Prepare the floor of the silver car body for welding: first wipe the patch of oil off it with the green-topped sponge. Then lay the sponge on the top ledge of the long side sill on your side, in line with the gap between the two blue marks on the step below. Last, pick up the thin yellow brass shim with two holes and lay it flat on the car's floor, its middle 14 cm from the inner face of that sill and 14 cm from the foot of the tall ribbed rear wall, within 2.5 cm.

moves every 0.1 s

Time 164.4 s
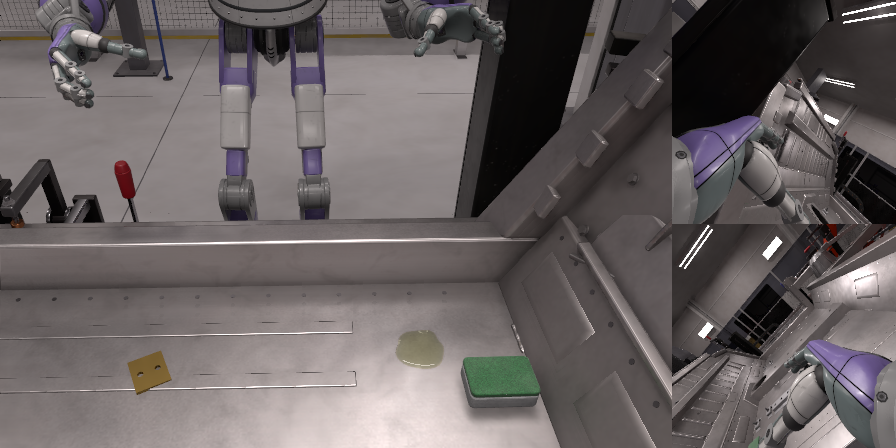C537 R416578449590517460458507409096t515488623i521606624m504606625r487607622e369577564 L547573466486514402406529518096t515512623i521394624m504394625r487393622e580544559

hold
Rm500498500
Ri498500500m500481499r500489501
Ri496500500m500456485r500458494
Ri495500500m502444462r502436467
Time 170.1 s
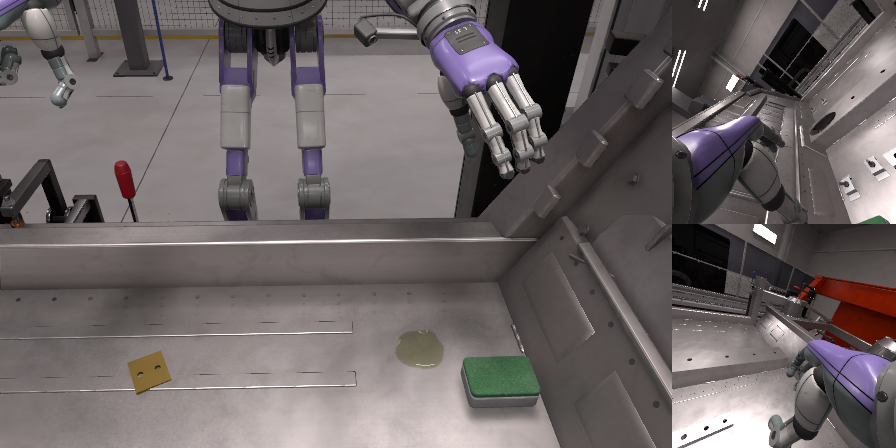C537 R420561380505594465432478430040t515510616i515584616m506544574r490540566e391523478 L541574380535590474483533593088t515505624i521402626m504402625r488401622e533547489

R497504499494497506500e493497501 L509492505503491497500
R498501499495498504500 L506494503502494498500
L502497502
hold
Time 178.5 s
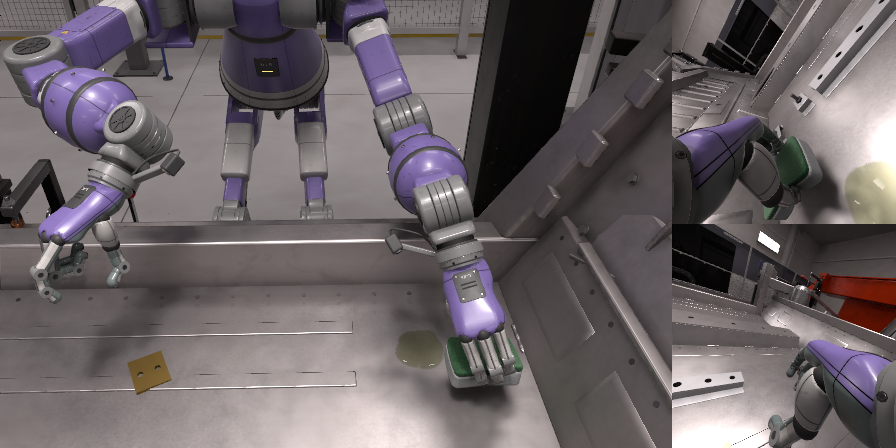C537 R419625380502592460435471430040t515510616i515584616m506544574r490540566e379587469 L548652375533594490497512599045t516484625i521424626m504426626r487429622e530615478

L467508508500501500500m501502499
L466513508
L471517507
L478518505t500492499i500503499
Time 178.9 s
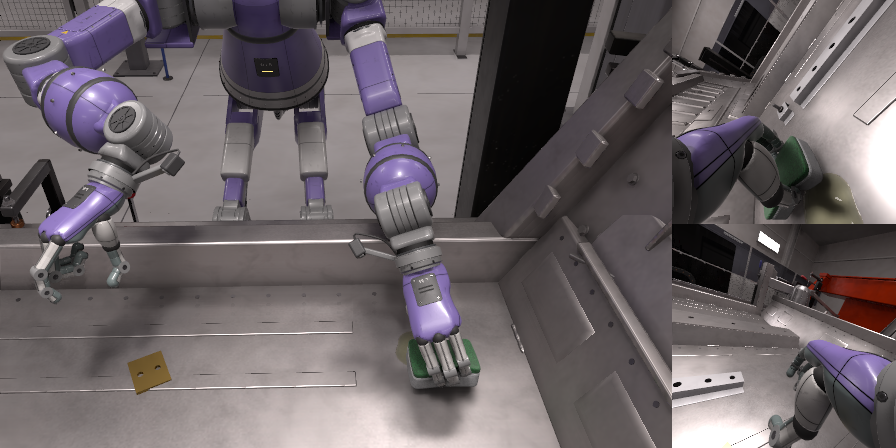C537 R419625380502592460435471430040t515510616i515584616m506544574r490540566e379587469 L535658378533594489497512599045t516485625i521424626m504426625r487429622e525622481

L484514509t500490499i500504499
L492507519m500503500
L496503530t500488499i500505500
L498502536t500489499
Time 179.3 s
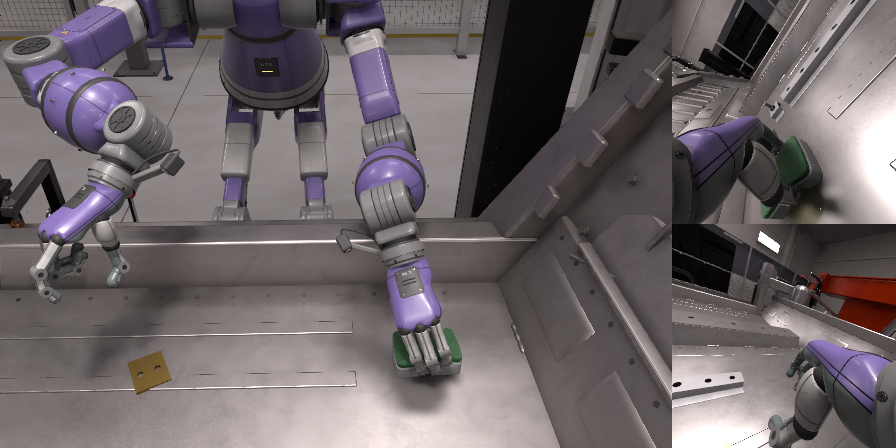C537 R419625380502592460435471430040t515510616i515584616m506544574r490540566e379587469 L532660386533594489497513599042t516482625i521425625m504426626r487429622e525629487

L498501537t500491499i500504500
L498501537t499494499i500503499m500502499
L499501525t499495499
L499502499t499495499i500502499
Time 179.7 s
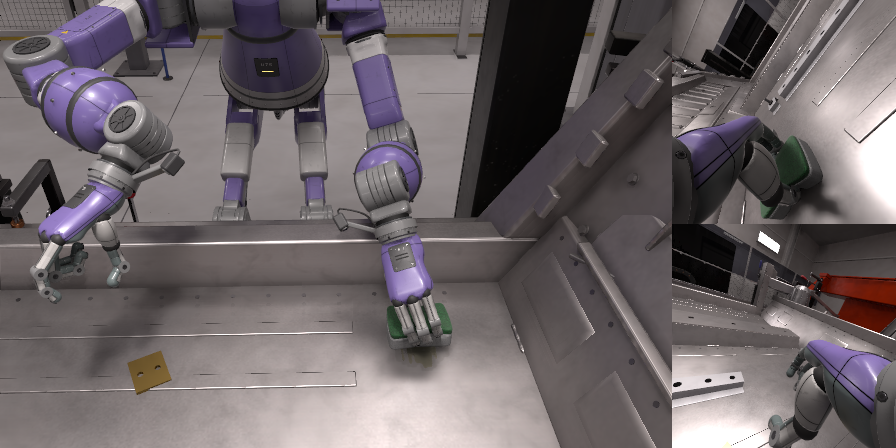C537 R419625380502592460435471430040t515510616i515584616m506544574r490540566e379587469 L531660398533594489498513599043t516483625i521425625m504426625r487429622e528638498

L500501476t499495499i500502500
L499501465t500493499
L499501464t500489499i500504500m500503500
L499500465t500486498i500506499m500504499
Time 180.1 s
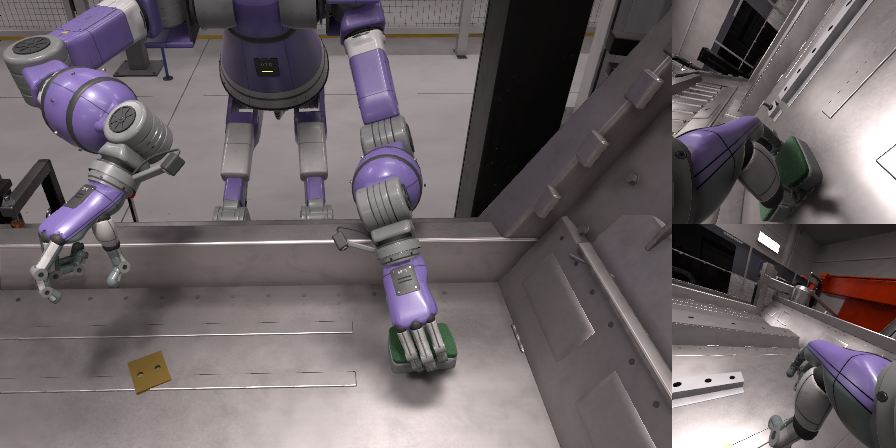C537 R419625380502592460435471430040t515510616i515584616m506544574r490540566e379587469 L530661384533594490497512599043t516484625i521425625m504426625r487429622e524630488

L498500475e495478479
L498500500t500489499i500504500m500503500e507499501
L498500523t499493499i500502500m500502500
L498501536t499494500m500501500
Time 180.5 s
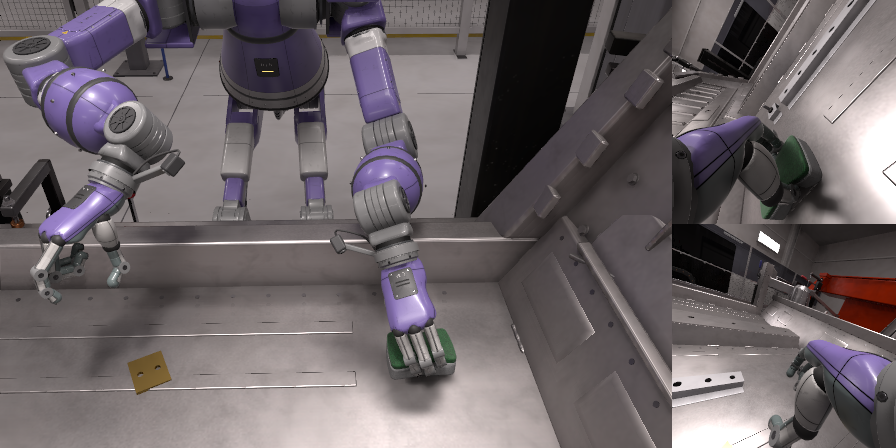C537 R419625380502592460435471430040t515510616i515584616m506544574r490540566e379587469 L529660386533594489497512599040t516481624i521425626m504426626r487429622e525628486

L497501538t499495499i500502499
L498501537t499495500i500502500
L497497530t499495500
L494487518i500502500
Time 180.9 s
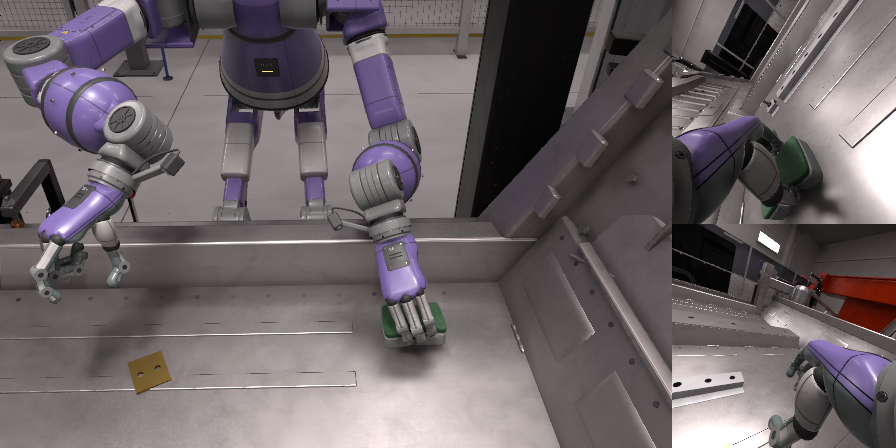C537 R419625380502592460435471430040t515510616i515584616m506544574r490540566e379587469 L528660399533594489498513599044t515484625i521424626m504426626r487429622e529637498

L487475506500500501500t500494499
L476467501498501501500
L466464501496501501500t500494499
L459463502494501501500t499493499e487495489
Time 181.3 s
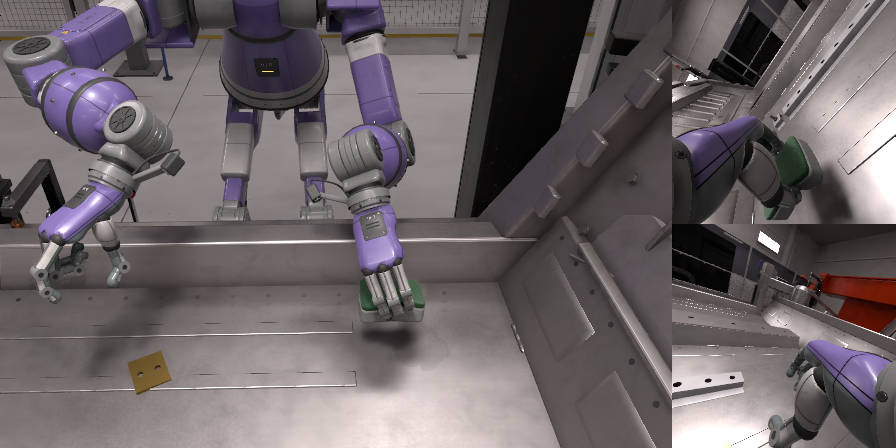C537 R419625380502592460435471430040t515510616i515584616m506544574r490540566e379587469 L517646400532594485498517599045t516485625i521424626m504426626r487429622e526636496

L456465503493500502500t499491499i500504499e491492488
L455466504493500502500t500487498i500505499m500503499e493490486
L453469507494501502500i500506499e495488485
L453474512496501502500e494488486
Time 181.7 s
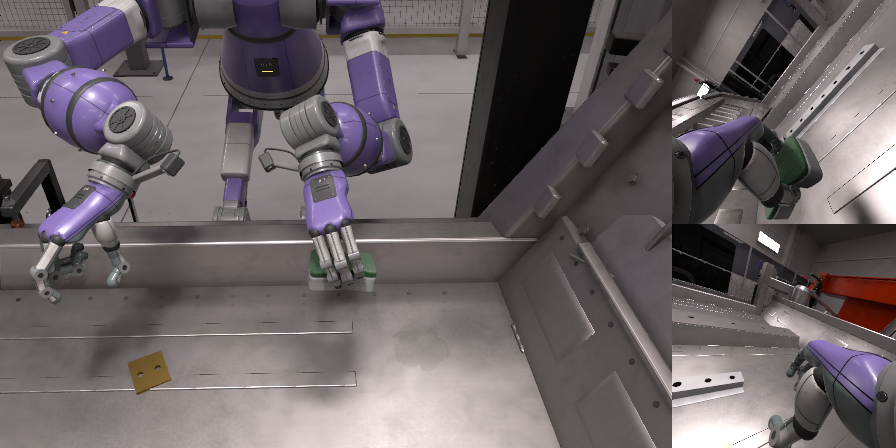C537 R419625380502592460435471430040t515510616i515584616m506544574r490540566e379587469 L498633402529592475499526597041t516482624i521426625m504426625r487429622e523633490

L451480519497501501500t499491499i500504500e496487486
L452488526t499493500i500503500e494490489
L454495531t499494500i500502500m500502500e486497494
L454498535t499495500i500502500e476503498
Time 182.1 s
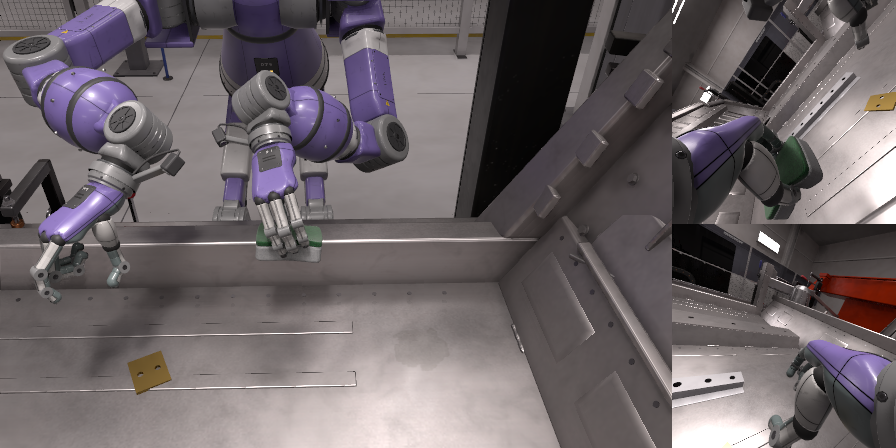C537 R419625380502592460435471430040t515510616i515584616m506544574r490540566e379587469 L479628413529592473499528596043t516483625i521425626m504426625r487429622e519629486

L456500534m500501500
L462500530501500499500t499494499
L469500525t499494499i500502499
L478500518
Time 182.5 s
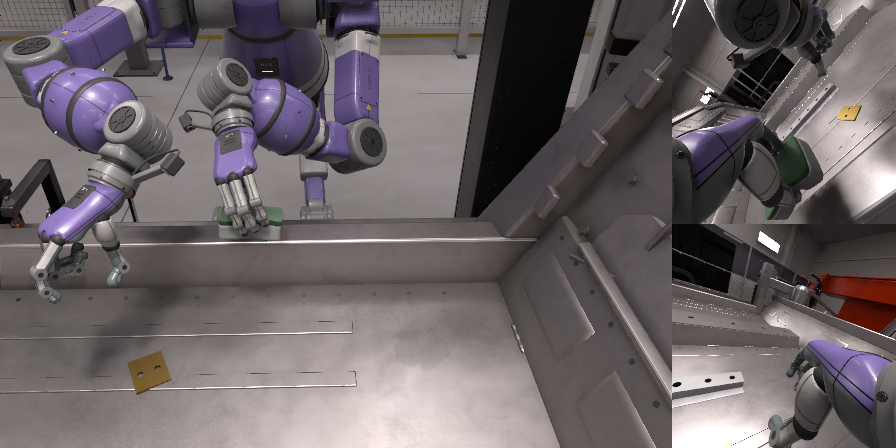C537 R419625380502592460435471430040t515510616i515584616m506544574r490540566e379587469 L464628424529592473499528596045t516485625i521424625m504425626r487429622e509631486

L486500511
L493500505t499492499i500503500
Lt500488499i500505500m500503499
Lt500487498m500504499
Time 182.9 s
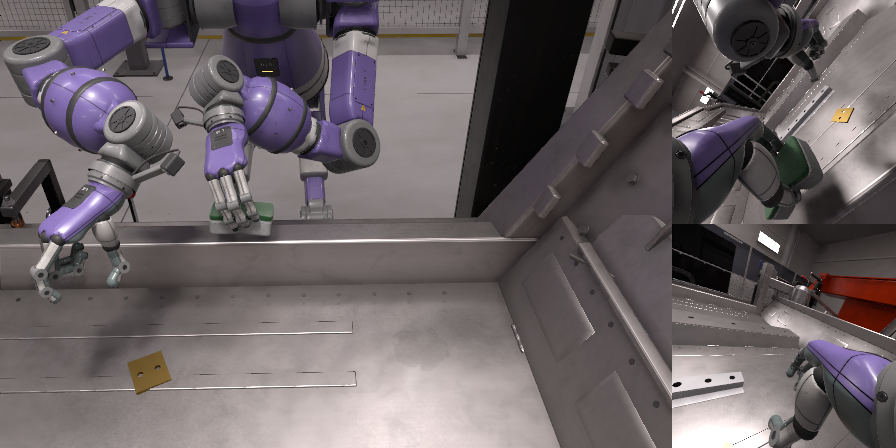C537 R419625380502592460435471430040t515510616i515584616m506544574r490540566e379587469 L462628426529592474499528596043t516483625i521425626m504426626r487429622e506631487

Lt500488498
Lt499491498m501503499
Lt499493499
Lt499495500i500503500m500502500
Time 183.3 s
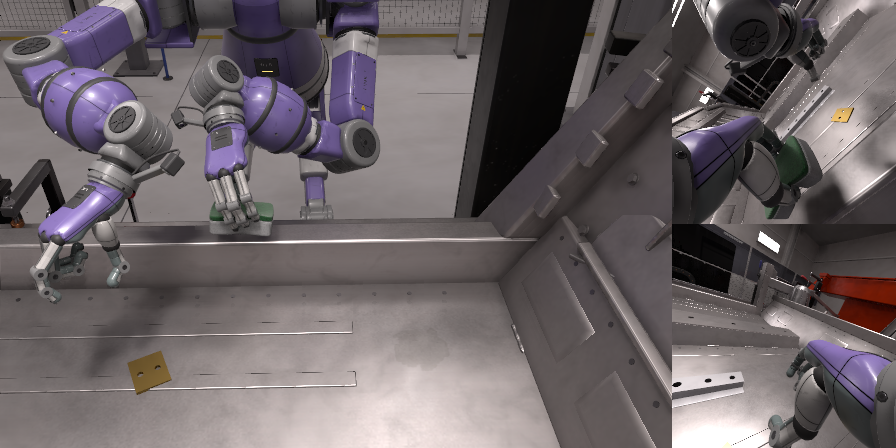C537 R419625380502592460435471430040t515510616i515584616m506544574r490540566e379587469 L462628426529592474499528596041t516482624i521425626m504426625r487429622e506631487

L498503502503500499500t499495500i500502500m500501500
L496507505506500499500
L493511508509500498500t499494499
L492514509511500498500i500502499e484502504
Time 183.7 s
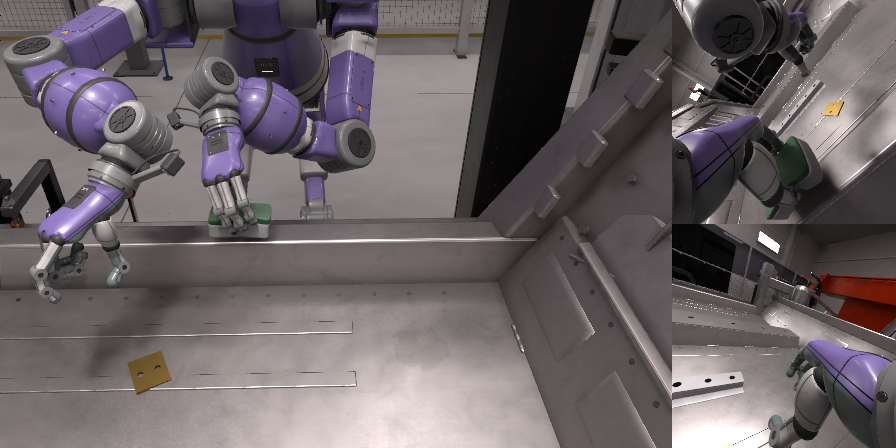C537 R419625380502592460435471430040t515510616i515584616m506544574r490540566e379587469 L460632429531593483500518598044t516484625i521425626m504426626r487429622e503631487

L493515508509500498500t499494499e489502504
L497515505505499499500e500501501
L500511503t500491499i500503499e506500499
Lt500487498i500506499m500504499
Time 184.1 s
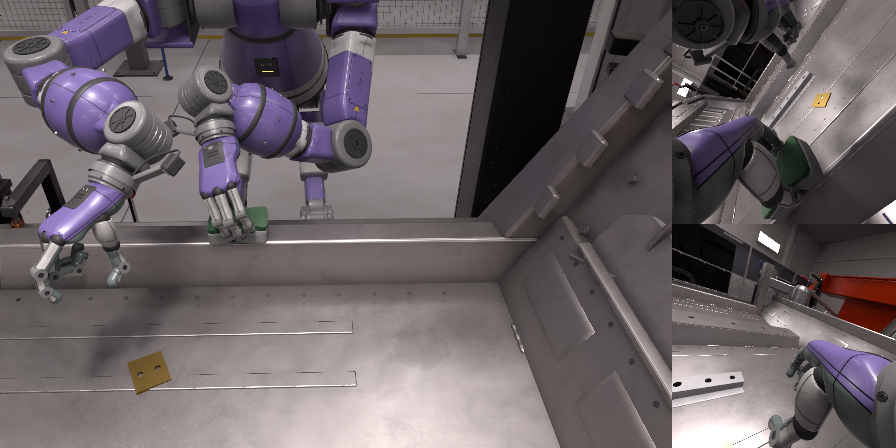C537 R419625380502592460435471430040t515510616i515584616m506544574r490540566e379587469 L459637431533594489499512599044t516484625i521425625m504425626r487429622e502632488

Lt500484498i500507499m500505499
hold
Lt500489499i500505500m500503500
Lt499492499i500504500
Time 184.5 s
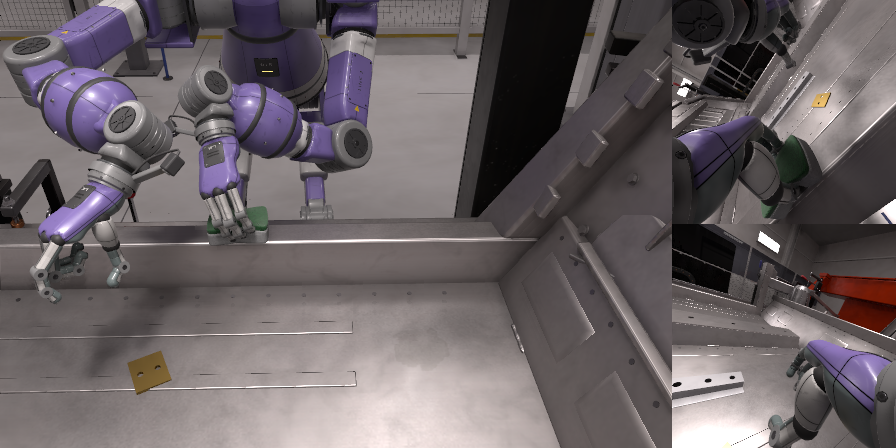C537 R419625380502592460435471430040t515510616i515584616m506544574r490540566e379587469 L459637431533594489499512599038t516480624i521426625m504427626r487429622e502632488

Li500503500m500502499
Lt499500500i500497501m500495500r500495501
Lt499514501i500485501m500484500r501484501
Lt499521500i500480500m500479500r501480500
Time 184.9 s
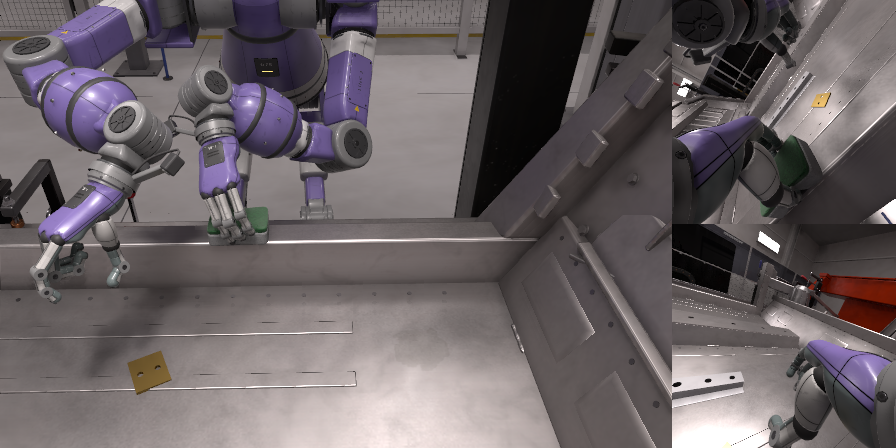C537 R419625380502592460435471430040t515510616i515584616m506544574r490540566e379587469 L459636431533594489499512599057t515489625i521417627m504417626r487419623e502632488

Lt499519499i500482499m501481499r501482499
Lm500490499r500486498
Lt500504499i500497499r500493499
hold
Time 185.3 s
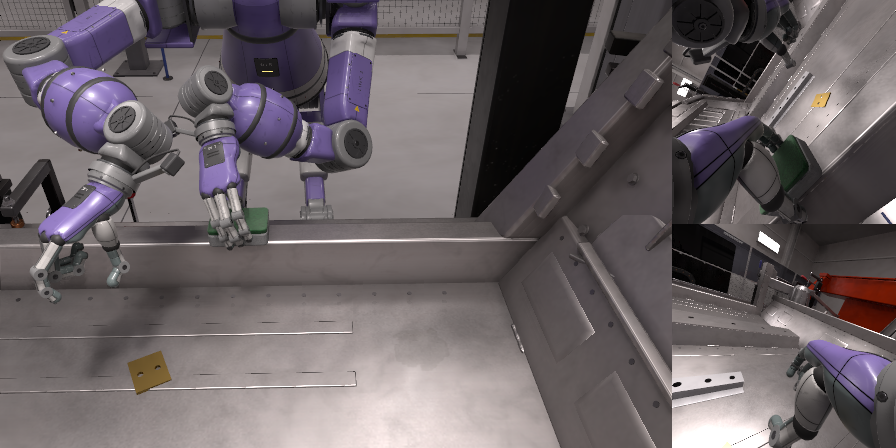C537 R419625380502592460435471430040t515510616i515584616m506544574r490540566e379587469 L459637431533594489499512599085t515503624i521403625m504403625r488403622e502632488

L500498500m500501500
L500489500497501501500
L501478498493501503500
L507470494490502504500
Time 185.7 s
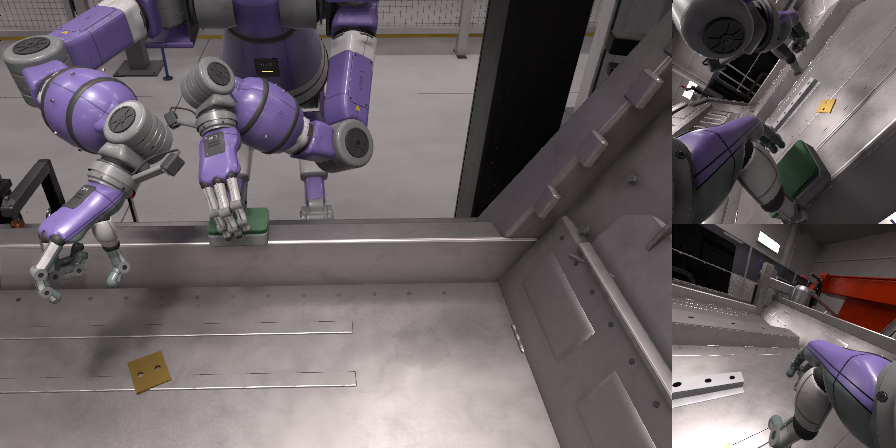C537 R419625380502592460435471430040t515510616i515584616m506544574r490540566e379587469 L459631430530594483500518598084t515503624i521404625m504404625r488403622e502631487

L515468487489502505500
L528479476492504505500
R500502500501501500500 L538491467495505505500
R503507499502502499500 L544499462497506504500
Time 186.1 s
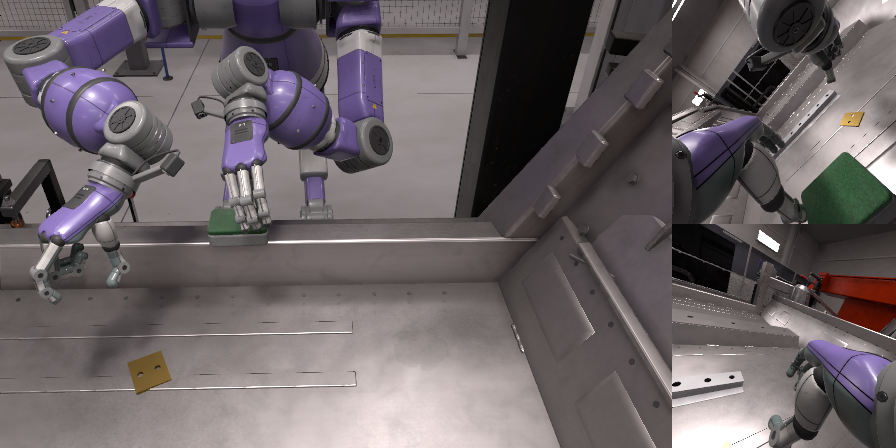C537 R419626380501592461434471431040t515510616i515584616m506544574r490540566e379587469 L471623420522593472504528596084t515503624i521404625m504404625r488403622e512630486

R507513498504504497500 L544500462497506504500e541496502
R510521498506507496500 L544500462498506504500e540493503
R513526497508509496500 L544500463497506505500e535493504
R516530497509511495500 L543500463497506505500e530493504
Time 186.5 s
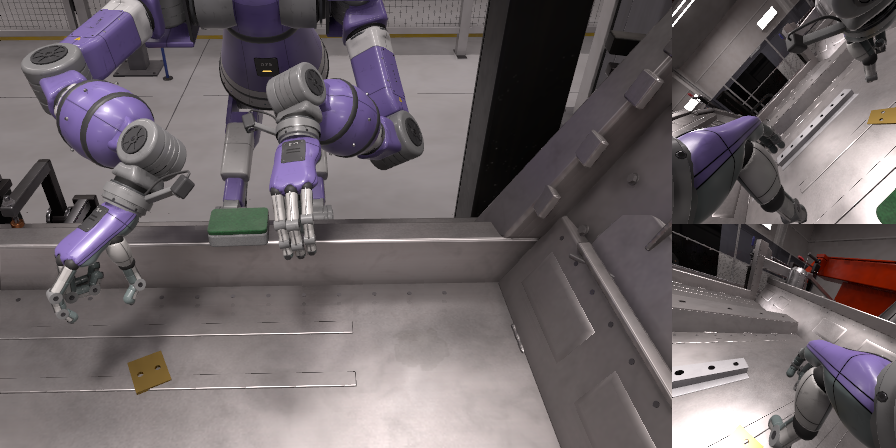C537 R423635379503595469426481436040t515510616i515584616m506544574r490540566e387589467 L488623404514593467510532594084t515503624i521404625m504404625r488403622e527628487

R517535496510512494500 L544501462497506505500
R516537496509512494500 L543500462497506504500
R515539497509511495500 L543500463497506504500
R512537498507509496500e541507497 L538500467497505504500
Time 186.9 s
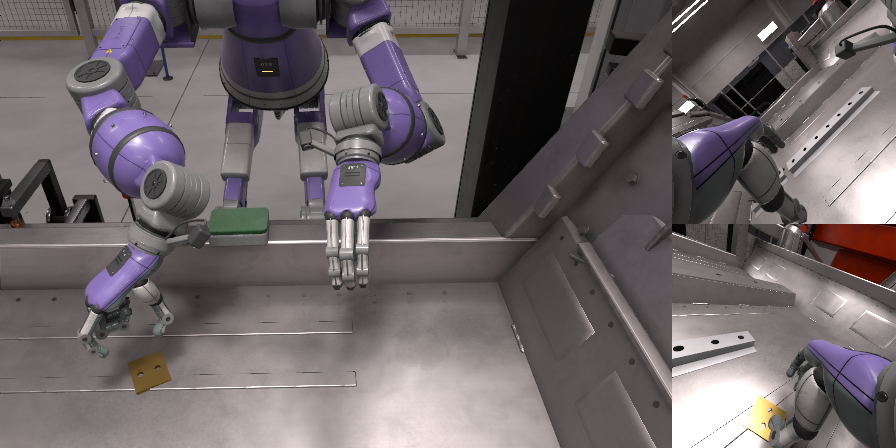C537 R430650378507598482415496447040t515510616i515584616m506544574r490540566e404594464 L505623389506593463516535592084t515503624i521404625m504404625r488403622e537624487

R508530498505507497500 L531500474498504504500
R504523499503505498500 L523500480498503502500
R503515500502502499500 L515500487499502501500
R501507500
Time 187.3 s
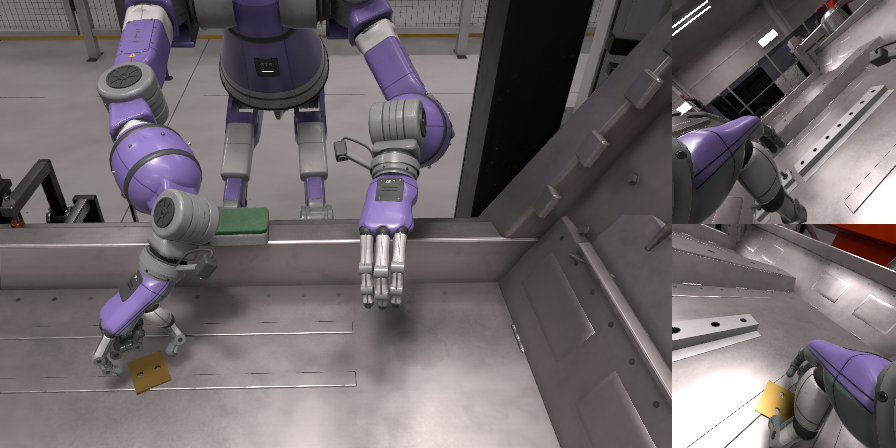C537 R432659378509599486412500452040t515510616i515584616m506544574r490540566e416596464 L514623382502592462519537591084t515503624i521404625m504404625r488403622e540620486

L502500498
hold
hold
hold
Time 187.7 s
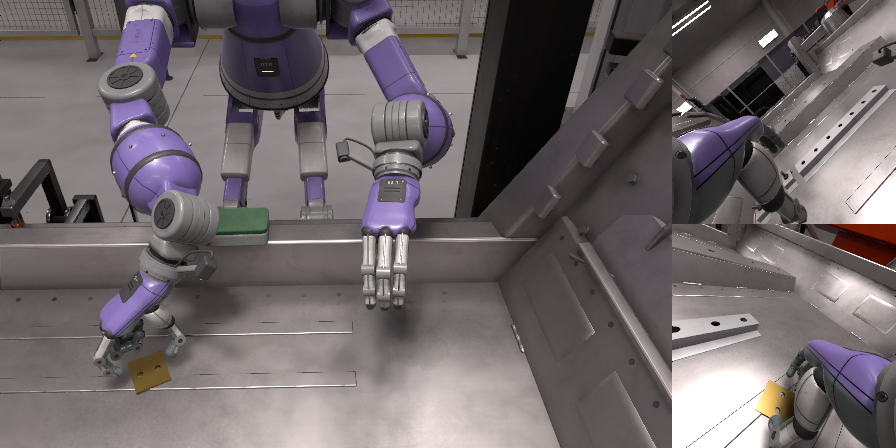C537 R432659378508599485412500452040t515510616i515584616m506544574r490540566e416596464 L514623381502592461519538591084t515503624i521404625m504404625r488403622e541619486

hold
L499500500
hold
L499500500
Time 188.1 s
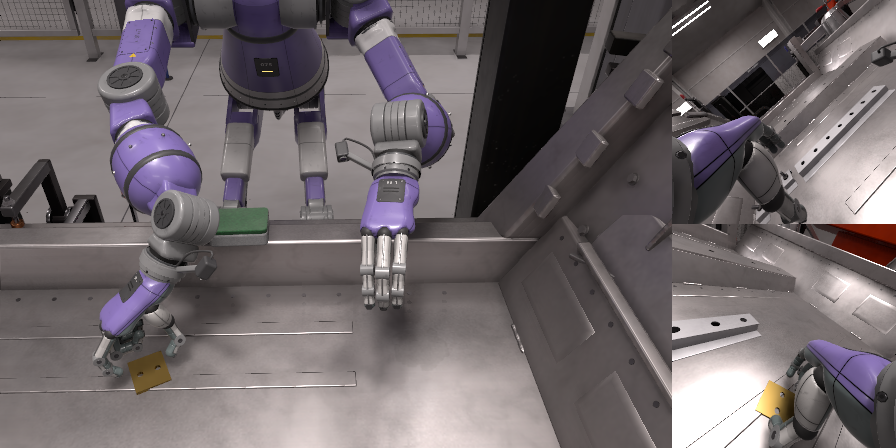C537 R432659378508599485412500452040t515510616i515584616m506544574r490540566e416596464 L514623382502592461519538591084t515503624i521404625m504404625r488403622e540619486

hold
hold
hold
R500502500500501500500
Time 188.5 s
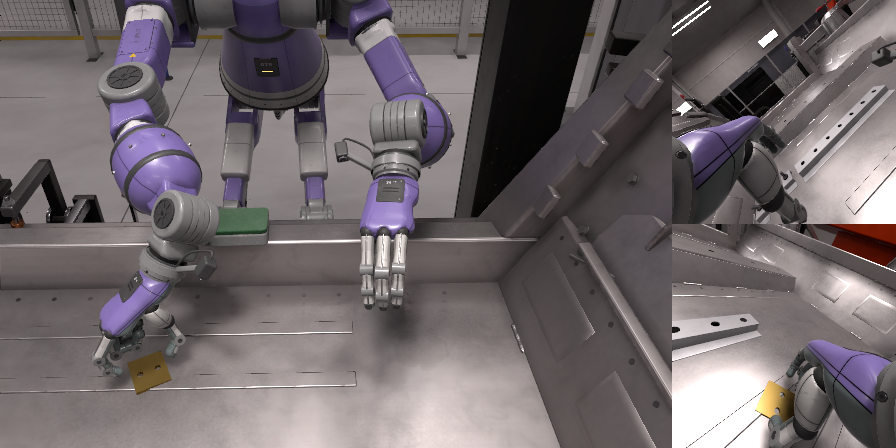C537 R432659378508599485412500452040t515510616i515584616m506544574r490540566e416596464 L513623382502592461519538591084t515503624i521404625m504404625r488403622e540619486

R500504500
R501506501
R500506501
R500506501
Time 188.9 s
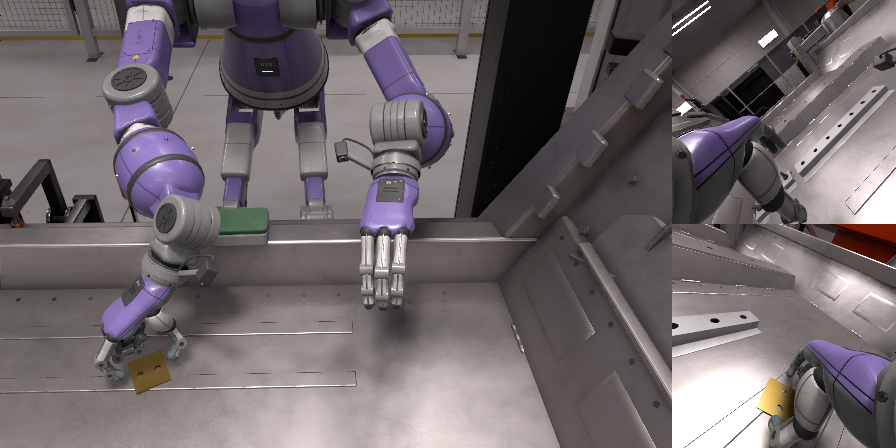C537 R432661378508599485412500452040t515510616i515584616m506544574r490540566e418597464 L513623382502592461519538591084t515503624i521404625m504404625r488403622e540619486

R500506501
R500507501
R500506501
R500506500
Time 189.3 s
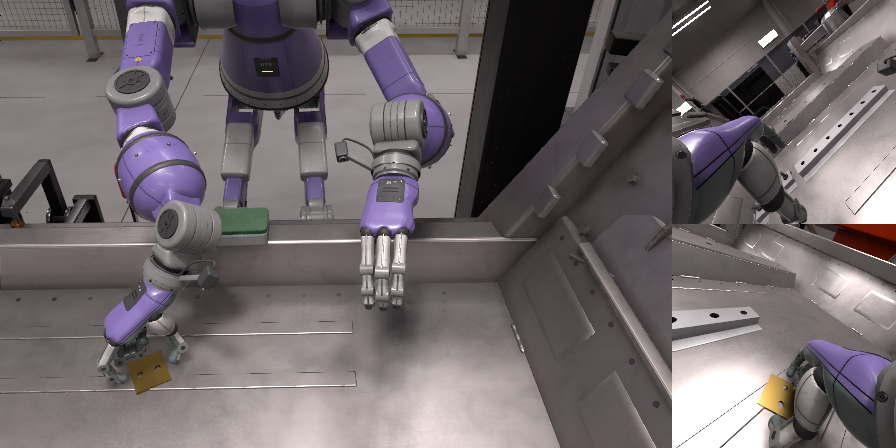C537 R432664379508599485412500452040t515510616i515584616m506544574r490540566e418598465 L513623382502592461519538591084t515503624i521404625m504404625r488403622e540619486

R500506500
R500506500
R500500500
hold
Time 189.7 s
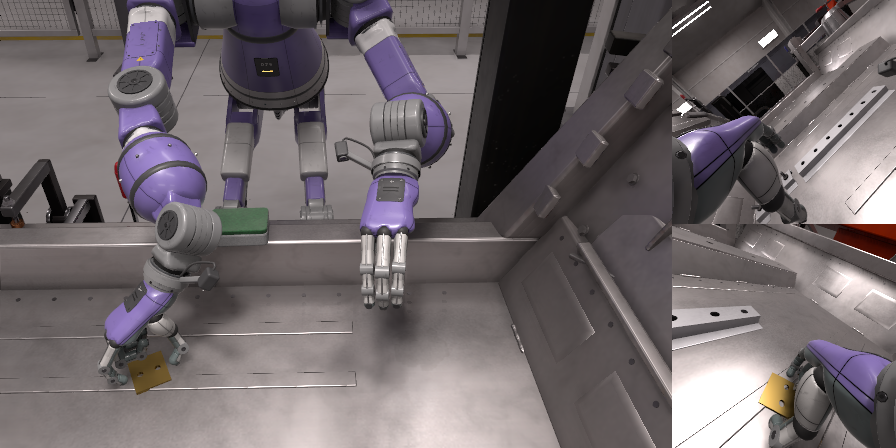C537 R432664379509599485412501452039t515510615i515584616m506544574r490540566e419599465 L513623382502592461519538591084t515503624i521404625m504404625r488403622e540619486

Rt500499500
hold
hold
hold
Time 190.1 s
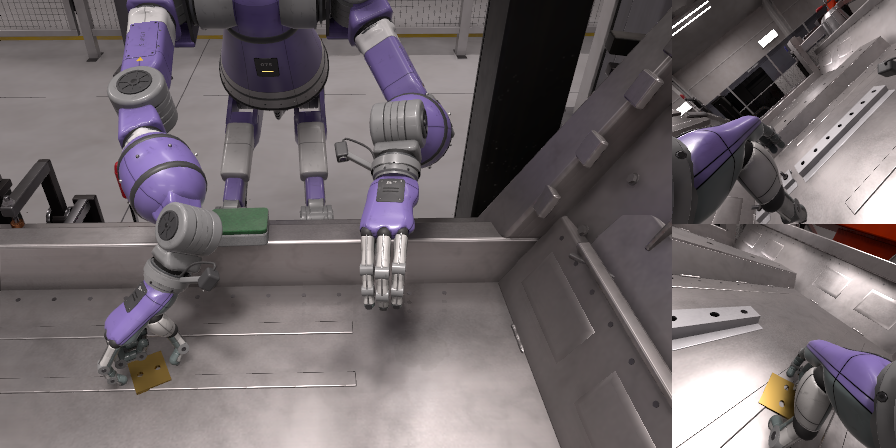C537 R432664379508599485412500452040t515509615i515584616m506544574r490540566e419599465 L513623382502592461519538591084t515503624i521404625m504404625r488403622e540619486

hold
hold
R500503500500501500500t501505493i501495493
R500506500499501500500
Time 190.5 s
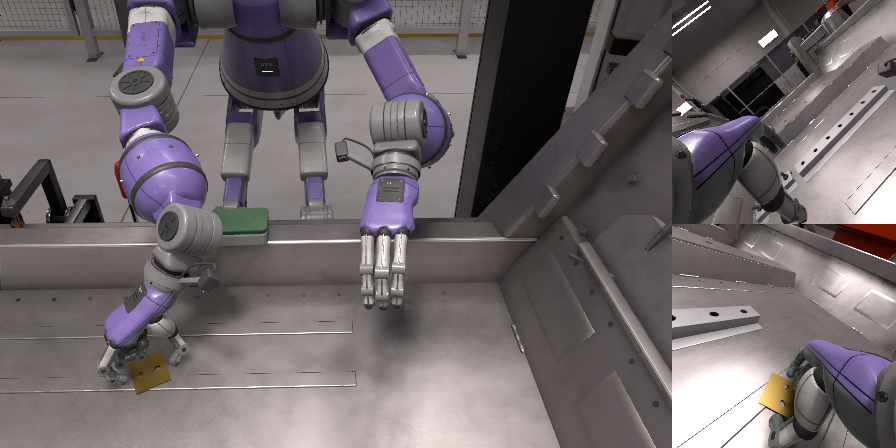C537 R432665379508599485412500453036t515512612i515581613m506544574r490540566e420599465 L513623382502592461519538591084t515503624i521404625m504404625r488403622e540619486

R500505500t501505493i501495493
Rt500504497i500496497
Rt500506498i500496498
Ri500496499
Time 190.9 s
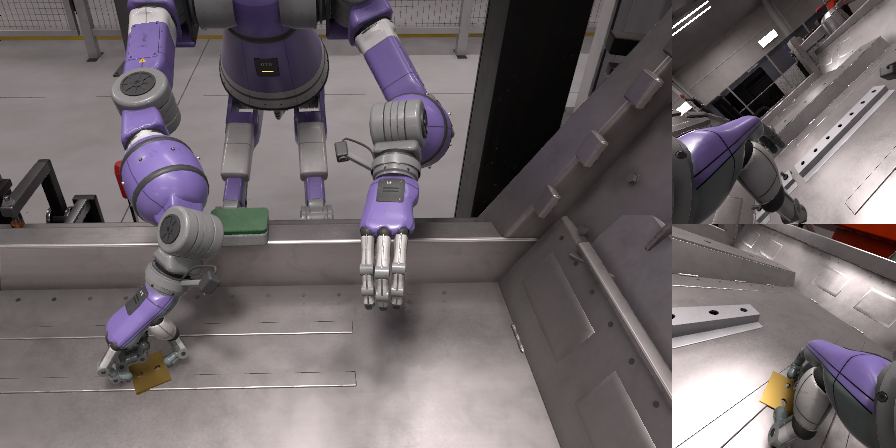C537 R432665379508598484412500453028t516517607i516576608m506544574r490540566e420599465 L513623382502592461519538591084t515503624i521404625m504404625r488403622e540619486

Rt501505499i501495500
Ri501495499
Rt501512497i502488496m500500497r500500498
Rt501519494i503481492r500500497
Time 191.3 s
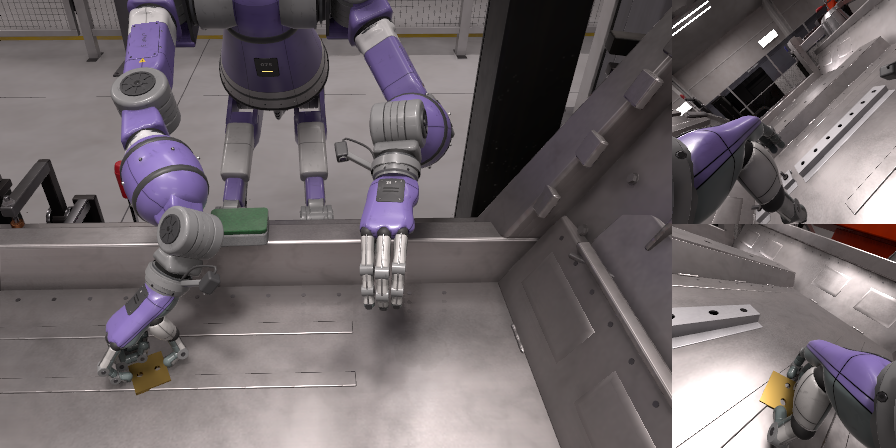C537 R432665379508598484412500453028t517517607i516576608m506544573r490540565e420599465 L513623382502592461519538591084t515503624i521404625m504404625r488403622e540619486

R500497500t501521493i503480491m500500497
R500492500t501521493i504479491m500500497r500500497
R500487499i504479491m500500497r500500497
R500485500m500500497
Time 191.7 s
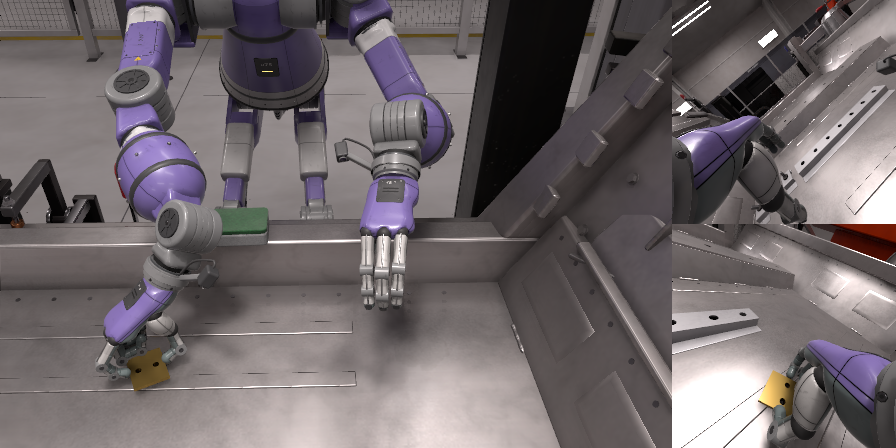C537 R432662378508598484412500453027t517518608i517576608m506544569r490540561e418598465 L513623382502592461519538591084t515503624i521404625m504404625r488403622e540619486

R500489500m500500497r500500497
hold
Rm500500497r500501497
hold
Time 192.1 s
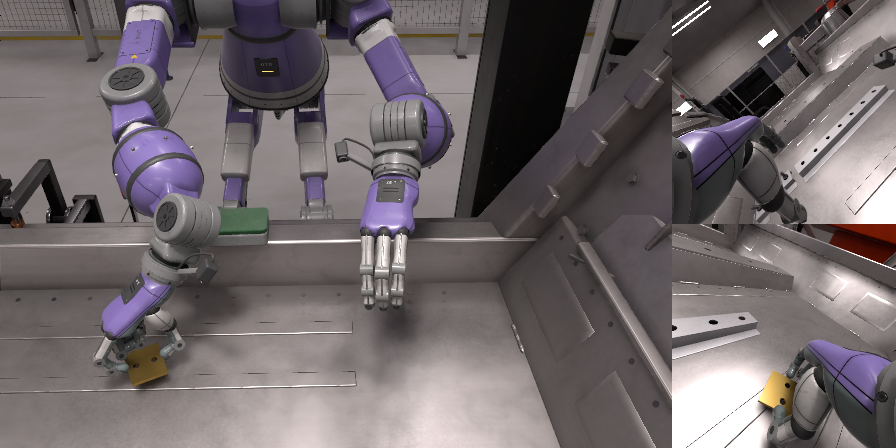C537 R432660379508598484412500453027t517518608i517576608m506544566r490541558e416597464 L513623381502592461519538591084t515503624i521404625m504404625r488403622e540619486

R502499500m500500497r500501498
R509494501
R518488502500499500500
R527486503500494500500m500501499r500501499
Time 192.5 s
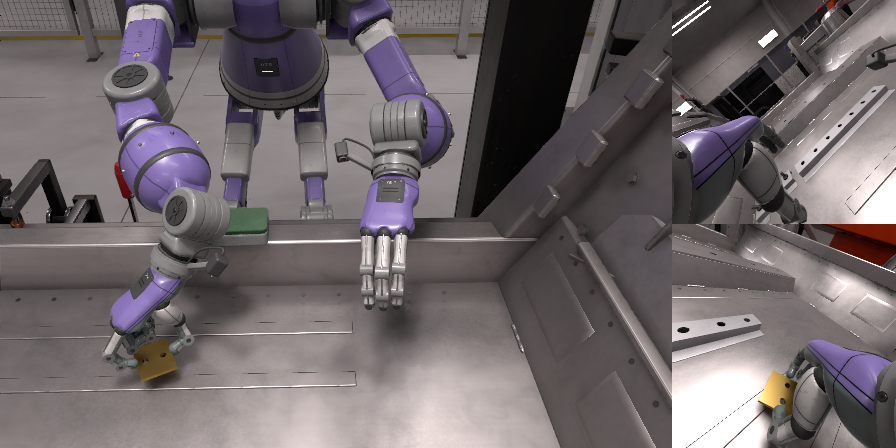C537 R436657379508598484412500452027t517518608i517576608m506544563r490541557e418596464 L513623382502592461519538591084t515503624i521404625m504404625r488403622e540619486

R531488504500489500500
R531493504501484500500
R529497503500482500500
R527499503500480500500
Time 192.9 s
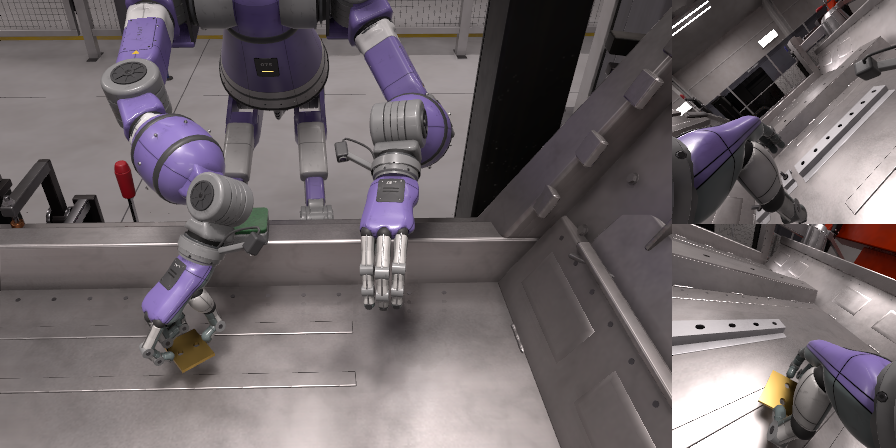C537 R449655381511598487425500434028t517518608i517576608m506545563r490542556e418595464 L513623381502592461519538591084t515503624i521404625m504404625r488403622e540619486

R526500503500480500500
R526501503500481500500
R527503503500483500500
R526510503500487500500
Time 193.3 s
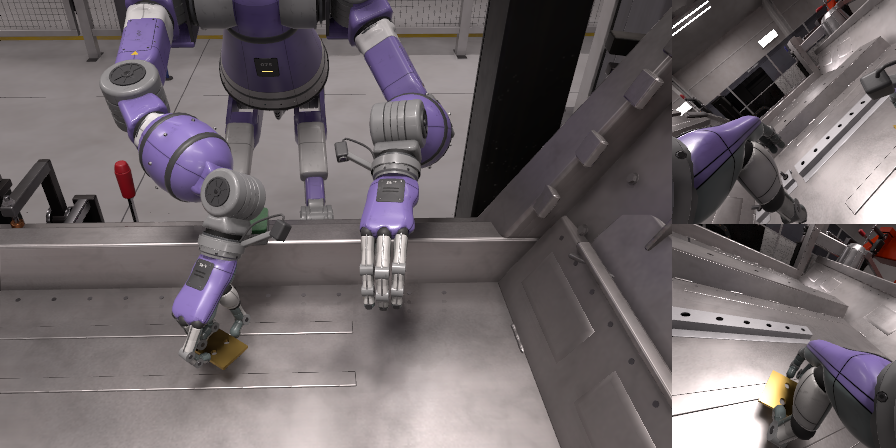C537 R460656382514599490445500417028t517518608i517576608m506545563r490542556e417595464 L513623382502592461519538591084t515503624i521404625m504404625r488403622e540619486

R523518502500493500500
R519521502500497500500
R514517501
R506513501
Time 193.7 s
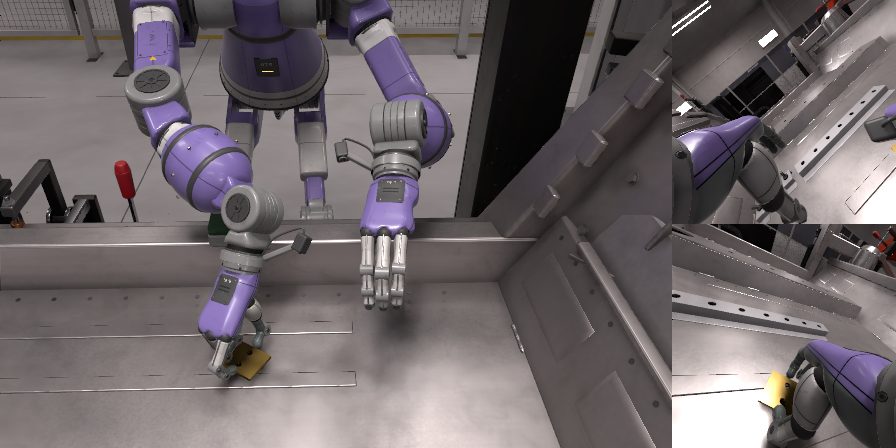C537 R467663383514599491448500414028t517518608i517576608m506545563r490542556e425599466 L513623382502592462519537591084t515503624i521404625m504404625r488403622e540619486

R502510501
R500505500
hold
R500501500
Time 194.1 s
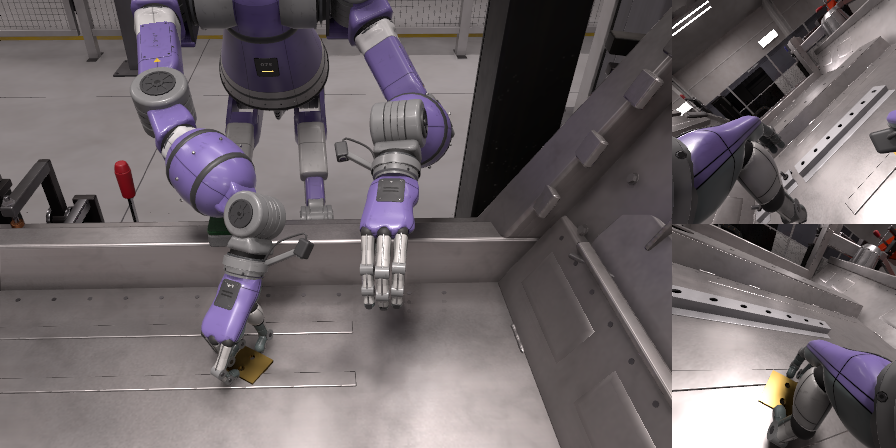C537 R467665383514599491448500414028t517518608i517576608m506545563r490542556e427600467 L513623382502592461519538591084t515503624i521404625m504404625r488403622e540619486

hold
hold
hold
Li500499500m500502500
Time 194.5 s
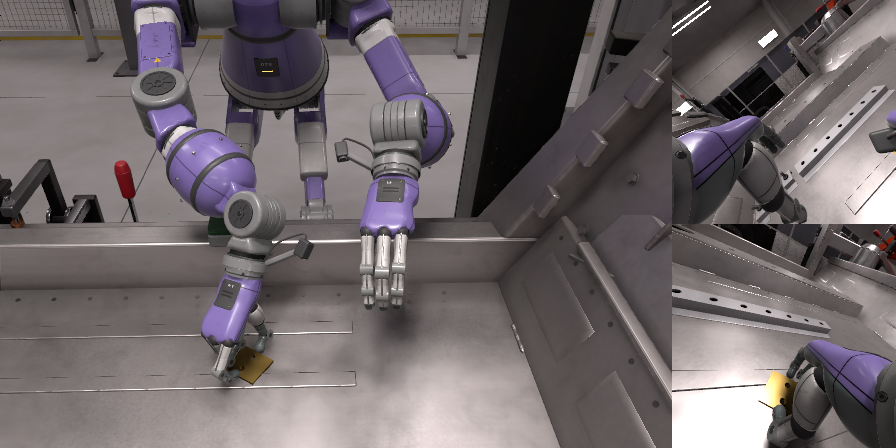C537 R467665383514599491448500414028t517518608i517576608m506545563r490542556e427600467 L513623382502592461519538591084t515503624i521404625m504404625r488403622e540619486

Lt500503500i498497500m500514498r500510500
Lt500506500i496494500m501537483r500532492
Lt500508499i495492499m502548461r502555465
Lt500507499m502537457r502546448
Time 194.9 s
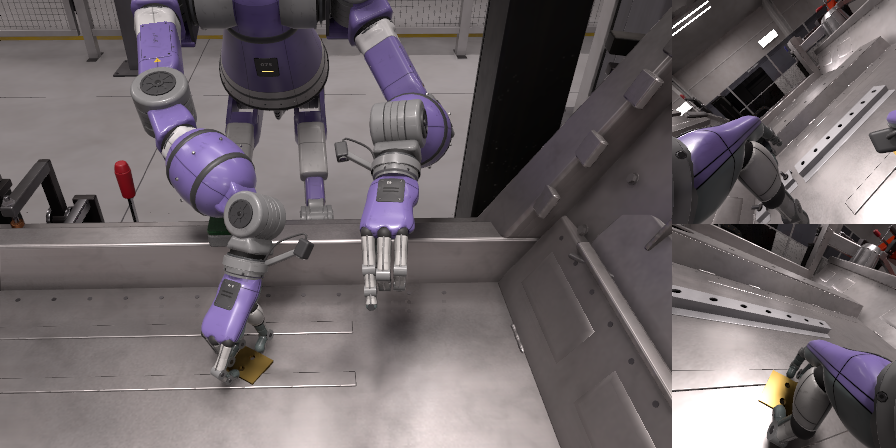C537 R467665383514599491448500414028t517518608i517576608m506545563r490542556e427600467 L513623382502592461519538591073t515509624i517396624m505448599r488448603e540619486

Lr502524458
hold
Lm500501494r501501493
Rt500521491r500501500 Lm500500495r500500495
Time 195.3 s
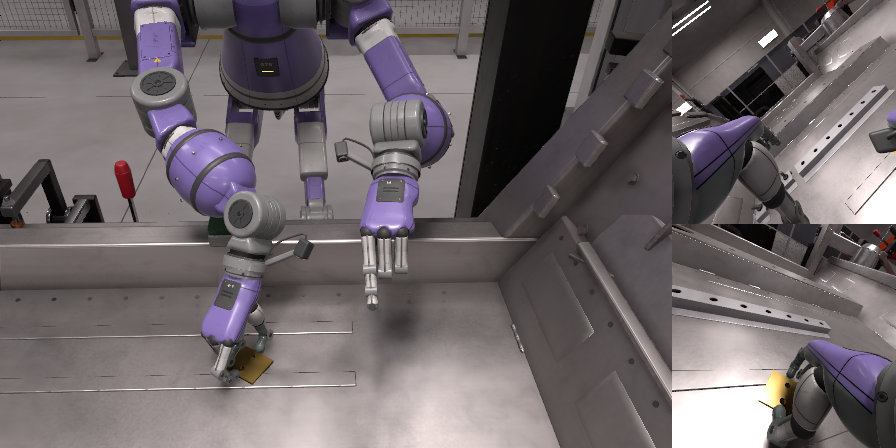C537 R467665383514599491448500414028t517518608i517576608m506545563r490542556e427600467 L513623382502592461519538591072t515512623i516395624m506457577r490461569e540619486

hold
Lr500499498
hold
hold
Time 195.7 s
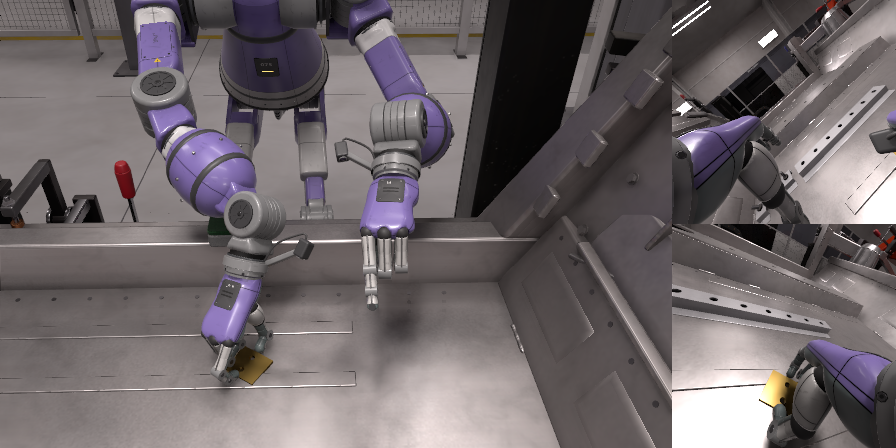C537 R467665383514599491448500414027t518519608i517577609m506545563r490543556e427600467 L513623382502592461519538591072t515512623i516395624m506456574r490460566e540619486

hold
hold
hold
hold
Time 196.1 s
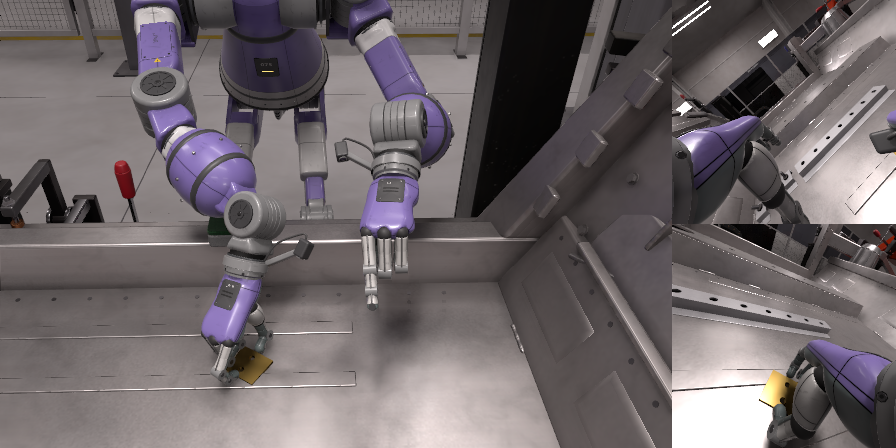C537 R467665383514599491448500414027t518519608i517577609m506545563r490543556e427600467 L513623382502592461519538591072t515512623i516395624m506456574r490460566e540619486

hold
hold
hold
hold
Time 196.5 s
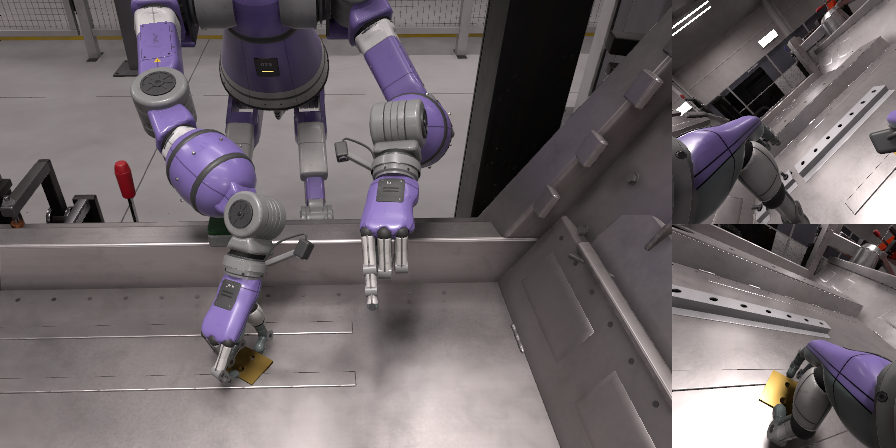C537 R467665383514599491448500414027t518519608i517577609m506545563r490543556e427600467 L513623382502592461519538591072t515512623i516395624m506456574r490460566e540619486

hold
hold
hold
Rt499520492
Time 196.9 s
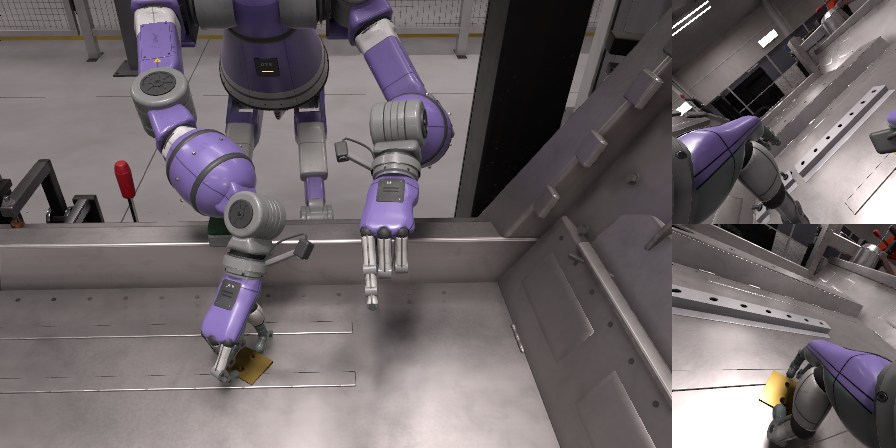C537 R467665383514599491448500414027t518519608i517577609m506545563r490543556e427600467 L513623382502592461519538591072t515512623i516395624m506456574r490460566e540619486

hold
hold
hold
hold
